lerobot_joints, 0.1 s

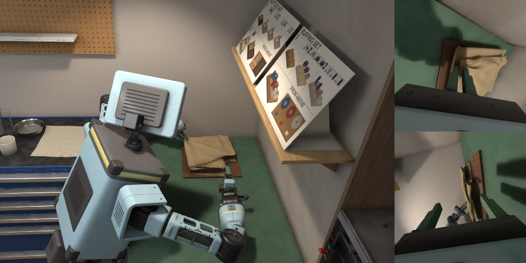R joints 100 42 -96 100 -117 -11 99, 580 -21 93, 45 89 -7, -3 -6 -100, 90. L joints 119 79 -100 113 73 -46 111, 545 391 61, 56 -18 -81, 77 -26 59, 10. Torso joints 376. Base. Camera -190 -1099 1241, 40 73 -56, 89 -45 4
{"right_j1.pos": 100.4, "right_j2.pos": 41.8, "right_j3.pos": -95.9, "right_j4.pos": 100.4, "right_j5.pos": -116.6, "right_j6.pos": -11.2, "right_j7.pos": 98.7, "right_grip.pos": 82, "left_j1.pos": 119.4, "left_j2.pos": 79.2, "left_j3.pos": -100.4, "left_j4.pos": 112.8, "left_j5.pos": 73.0, "left_j6.pos": -46.4, "left_j7.pos": 111.4, "left_grip.pos": 10, "t1.pos": 376.4, "forward.pos": 0.0, "left.pos": 0.0, "turn_left.pos": 0.0}

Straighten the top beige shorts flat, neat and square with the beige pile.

{"right_j1.pos": 100.4, "right_j2.pos": 41.8, "right_j3.pos": -95.9, "right_j4.pos": 100.4, "right_j5.pos": -116.6, "right_j6.pos": -11.2, "right_j7.pos": 98.8, "right_grip.pos": 82, "left_j1.pos": 119.2, "left_j2.pos": 79.2, "left_j3.pos": -100.5, "left_j4.pos": 112.8, "left_j5.pos": 72.7, "left_j6.pos": -46.4, "left_j7.pos": 111.4, "left_grip.pos": 5, "t1.pos": 376.3, "forward.pos": 0.0, "left.pos": -0.1, "turn_left.pos": 0.0}
